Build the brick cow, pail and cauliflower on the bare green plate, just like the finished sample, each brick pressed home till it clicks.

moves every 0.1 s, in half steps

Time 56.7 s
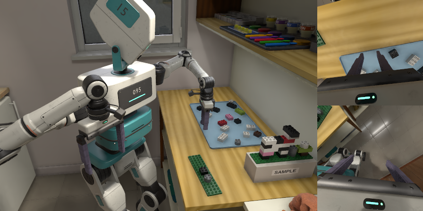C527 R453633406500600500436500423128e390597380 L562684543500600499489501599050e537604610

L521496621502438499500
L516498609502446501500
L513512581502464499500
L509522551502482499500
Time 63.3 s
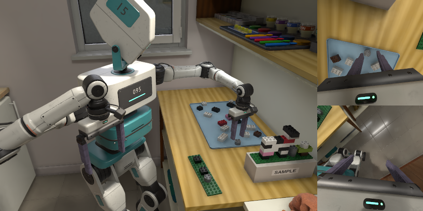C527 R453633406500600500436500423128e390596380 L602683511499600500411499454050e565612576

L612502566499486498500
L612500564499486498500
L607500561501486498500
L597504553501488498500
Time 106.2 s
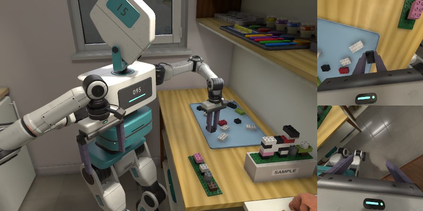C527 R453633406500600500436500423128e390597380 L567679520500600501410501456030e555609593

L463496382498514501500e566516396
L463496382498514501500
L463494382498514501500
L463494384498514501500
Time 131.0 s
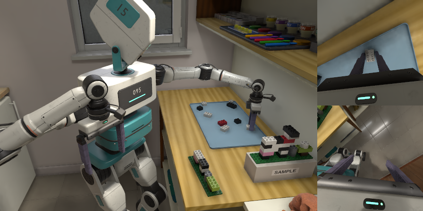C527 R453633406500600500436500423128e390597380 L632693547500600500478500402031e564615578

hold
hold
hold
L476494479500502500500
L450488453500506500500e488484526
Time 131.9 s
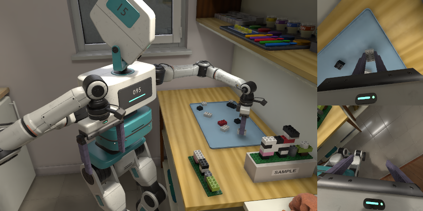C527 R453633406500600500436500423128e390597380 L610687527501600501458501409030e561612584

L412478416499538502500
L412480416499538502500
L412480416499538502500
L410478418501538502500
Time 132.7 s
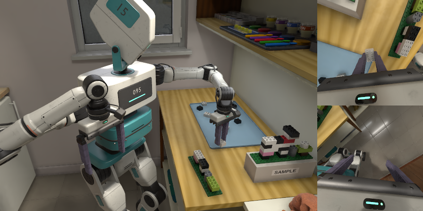C527 R453633406500600500436500423128e390597380 L570678490500600500415500448030e568612567

L412478416500536500500
L412478418498536501500
L418480424499534502500
L428484430501528502500
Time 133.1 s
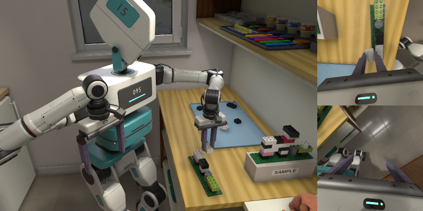C527 R453633406500600500436500423128e390597380 L551673472500600500404500473030e571613547

L445500448500518500500
L465516468498510501500
L484514486
hold
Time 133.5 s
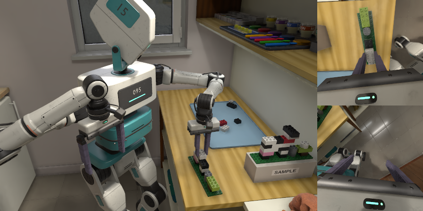C527 R453633406500600500436500423128e390597380 L545675466500600500402500479030e571614536

L500500500
L500500500
hold
L500504500
L501508502
hold
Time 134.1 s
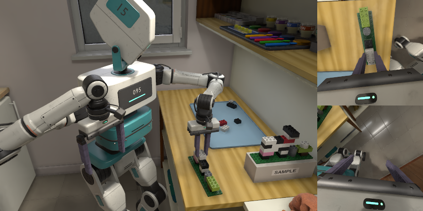C527 R453633406500600500436500423128e390597380 L545676466500600500402500479030e571615537

L500502500
hold
hold
L499504498
L499510498
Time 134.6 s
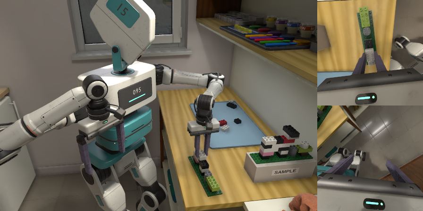C527 R453633406500600500436500423128e390597380 L545676466500600500402500479030e570615536

L500522500502500499500
L502536501502500501500
L502534501
hold
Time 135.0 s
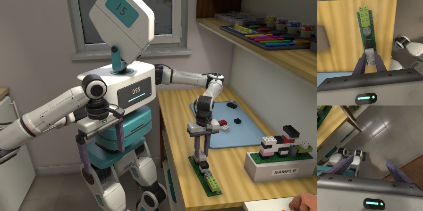C527 R453633407500600500436500423128e390597380 L545677466500600500402500479030e570615536

hold
hold
L501518502
L501506502500500500520
L500502500
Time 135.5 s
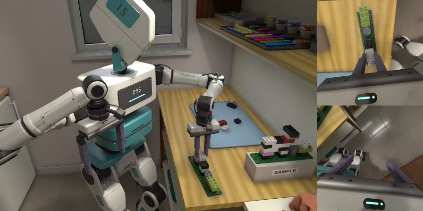C527 R453633406500600500436500423128e390597380 L545677466500600500402500479030e570615536

hold
hold
L502500499
hold
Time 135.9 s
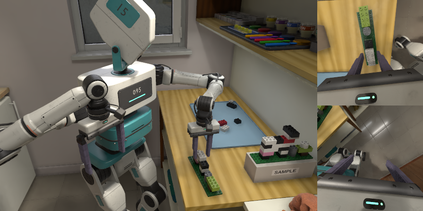C527 R453633406500600500436500423128e390597380 L545678466500600500402500479050e570615536

hold
hold
L501468504e503478503
L507440513
L533456545500498500500
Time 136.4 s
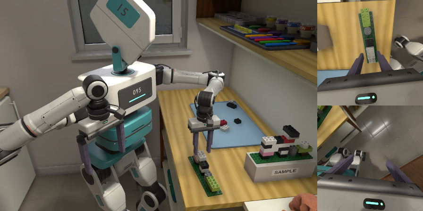C527 R453633406500600500436500423128e390597380 L545671467500600500402500479050e571611537

L558488580
L571508597501496502500
L572514599500496500500
L571516597500496500500
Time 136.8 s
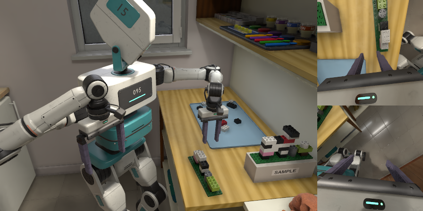C527 R453633406500600500436500423128e390597380 L560671487500600499403500476050e570611561

L571516597502496499500
L572514599502496499500
L569514598502494499500
L571516597
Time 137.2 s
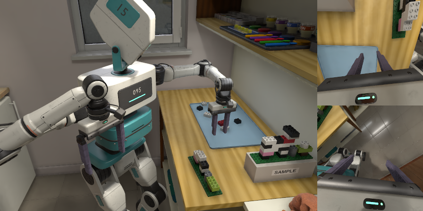C527 R453633406500600500436500423128e390597380 L576674509500600500404500473050e562610583

L571516597500496500500
L571514597500496500500
L571514597501496498500
L571516597501496498500
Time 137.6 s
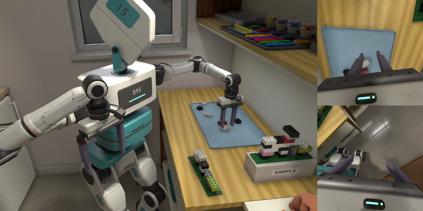C527 R453633406500600500436500423128e390597380 L592677531500600500405500470050e553608595

L571516597502496499500
L572514599502496499500
L571514597499496498500
L565514590499496498500
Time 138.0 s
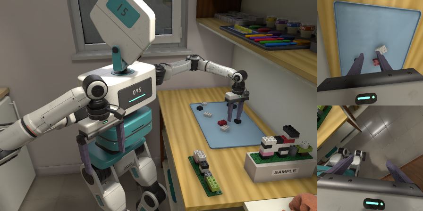C527 R453633406500600500436500423128e390597380 L608681552499600499406499467050e549607600

L559516582501496498500
L544522557
L525528533
L512520513
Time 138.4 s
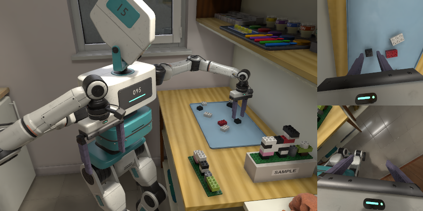C527 R453633406500600500436500423128e390597380 L617686566500600500406500465050e550608599

hold
hold
hold
L502518499
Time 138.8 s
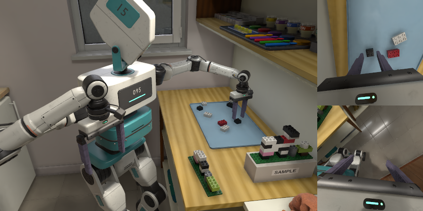C527 R453633406500600500436500423128e390597380 L618686567500600500406500465050e550609598

L501534498
L499532498
L500518500500498500470
L500508500
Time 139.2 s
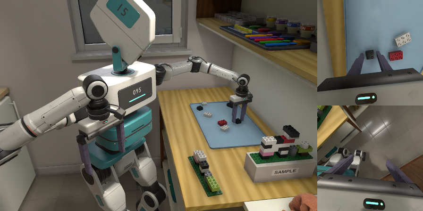C527 R453633406500600500436500423128e390597380 L618692566500600500406500465050e551610598

L500504500
hold
hold
hold
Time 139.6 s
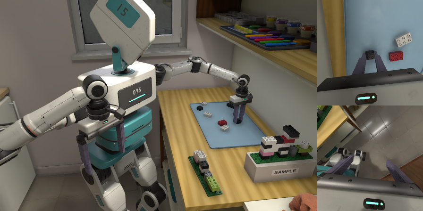C527 R453633406500600500436500423128e390597380 L618693566500600500406500465030e551610597

L487494468
L474488434500502500500
L468484409
L459480393500504500500
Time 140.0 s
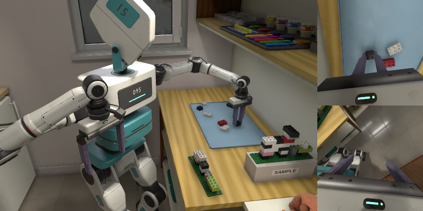C527 R453633406500600500436500423128e390597380 L613691554501600500406501465030e552610596

L454480386501504502500
L450478389499504502500
L436478399498504501500
L421478411498504501500
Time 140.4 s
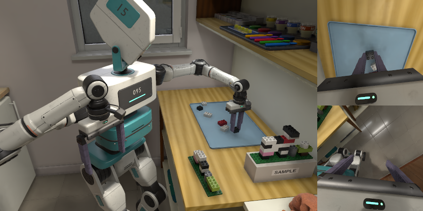C527 R453633406500600500436500423128e390597380 L601686529501600500405501469030e557612590

L410478418499506502500
L407478421501506502500e519500470
L407478421501504502500
L407478421499504502500
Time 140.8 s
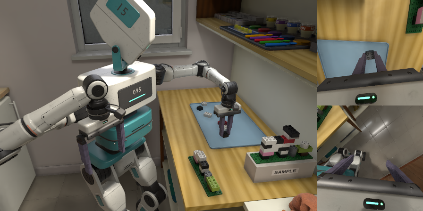C527 R453633406500600500436500423128e390597380 L581681511501600500404501472030e561613584

L407480421499504502500
L409478421501504502500
L409478421500506500500
L407480421e528504408
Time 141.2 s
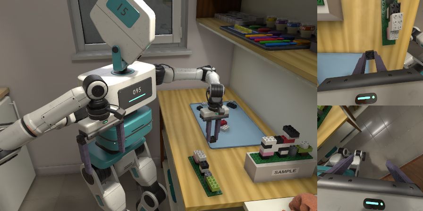C527 R453633406500600500436500423128e390597380 L560676494501600500403501476030e567616568

L412482426499504502500
L425484433
L446500446499502502500
L471516462
